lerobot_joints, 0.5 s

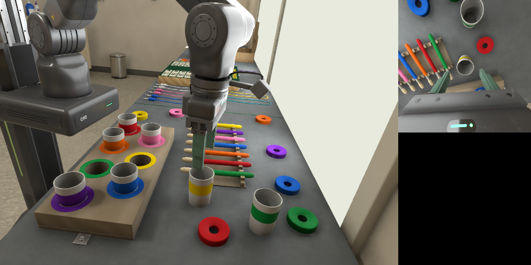R joints 16 51 73 0 57 -17, 594 -226 125, 0 0 -100, 0 -100 0, 72. Torso joints 458. Camera 693 -635 382, -23 86 -46, 95 30 7
{"j1.pos": 16.5, "j2.pos": 50.7, "j3.pos": 72.5, "j4.pos": 0.0, "j5.pos": 56.7, "j6.pos": -16.6, "grip.pos": 65, "t1.pos": 457.6}

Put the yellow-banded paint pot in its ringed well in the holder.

{"j1.pos": 16.6, "j2.pos": 53.2, "j3.pos": 73.2, "j4.pos": 0.0, "j5.pos": 53.5, "j6.pos": -16.8, "grip.pos": 65, "t1.pos": 457.6}
